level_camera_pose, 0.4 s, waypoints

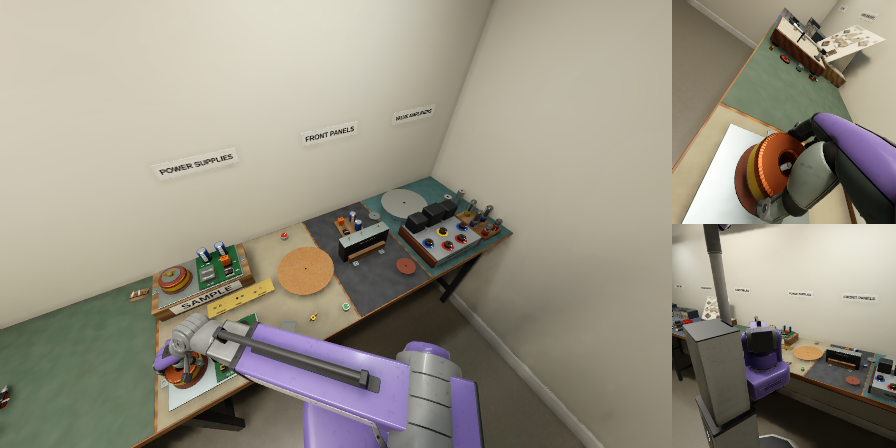R -456 781 161, 1 100 0, -98 1 -18, 86, tips 15 -1 123, 21 101 120, 4 98 123, -12 94 120, -28 94 102. Base. Camera 835, 0 72 70, 100 0 0
R386695290501600500402501482086t500500500i500500500m500500500r500500500l500500500 B500500500

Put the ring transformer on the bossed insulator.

R386696290500600500402500483071t503558485i499472504m501480499r500495501
